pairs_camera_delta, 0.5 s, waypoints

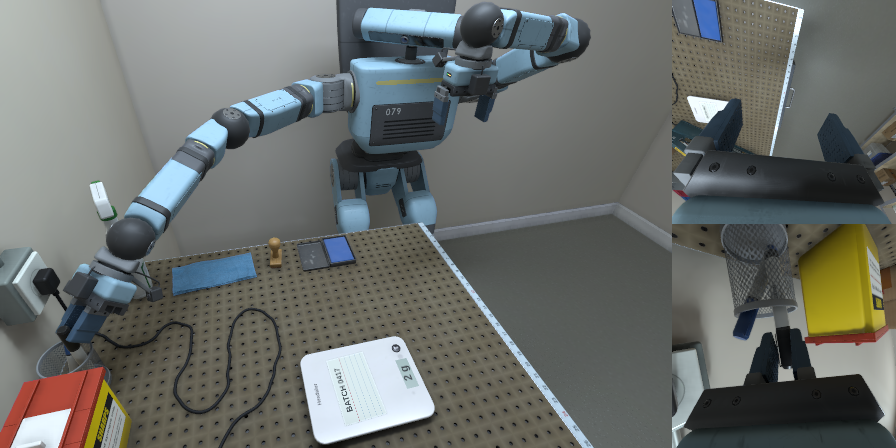R -435 181 595, -39 89 -25, 88 29 -37, 18. L 273 -237 776, -2 81 59, 97 -13 21, 94. Camera 651, 2 -81 -59

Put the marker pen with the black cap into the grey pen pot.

R: position x=+0 y=+18 z=+13 rotation rx=+0.1 ry=+0.0 rz=-0.4 grip=+13 | L: position x=+0 y=+0 z=+0
